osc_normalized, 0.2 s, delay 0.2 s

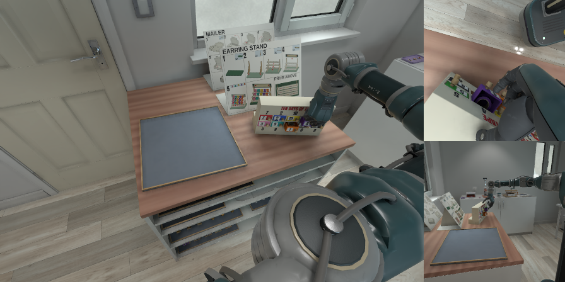R 164 -735 959, 41 -53 -74, -45 59 -67, 44, tips 14 4 124, 15 83 125, 6 44 75, -10 40 66, -21 39 60. Base. Head -50 48. Camera 100 -65 1418, 43 -51 -74, -77 -64 0

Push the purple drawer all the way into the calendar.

[0.011, -0.004, -0.010, -0.059, -0.031, 0.000, 0.28, 0.000, 0.022, -0.002, 0.000, 0.000, 0.000, 0.000, 0.000, 0.000, 0.000, 0.000, 0.000, 0.000, 0.000, 0.000, 0.000, 0.000, 0.000, 0.000, 0.000]
